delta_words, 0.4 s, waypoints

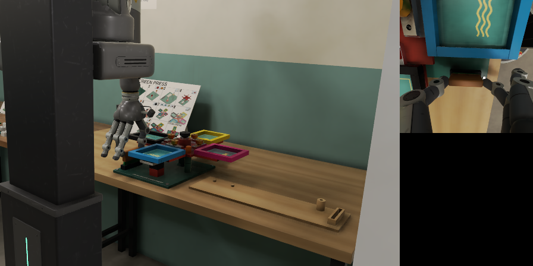R -228 384 1376, 3 100 1, -56 2 -83, 74, tips 0 -51 176, 30 106 172, 0 47 178, -30 102 174. Base. Camera 1267, 1 22 97, 100 -5 0

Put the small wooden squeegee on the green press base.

R right 2 down 7 away 2 tipnear 1 tipleft 1 close 15t500512499i500503498m500482497r500500500 B500500500
